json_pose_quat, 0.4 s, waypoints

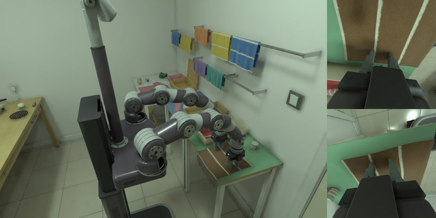R 572 -86 22, 1 1 -100, -100 0 -1, 41. L 571 87 21, 0 0 -100, -100 0 0, 41. Base. Camera -26 -772 927, 22 83 -50, 95 -29 -6
{"right": {"position": [0.572, -0.086, 0.022], "rotation": [0.004, -0.707, 0.707, 0.000], "gripper": 0.041}, "left": {"position": [0.571, 0.087, 0.021], "rotation": [0.001, 0.706, -0.708, -0.001], "gripper": 0.041}, "base": [0.000, 0.000, 0.000]}

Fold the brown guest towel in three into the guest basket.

{"right": {"position": [0.572, -0.086, 0.013], "rotation": [0.004, -0.708, 0.707, -0.005]}, "left": {"position": [0.571, 0.088, 0.013], "rotation": [0.000, 0.707, -0.707, -0.001]}, "base": [0.000, 0.000, -0.001]}
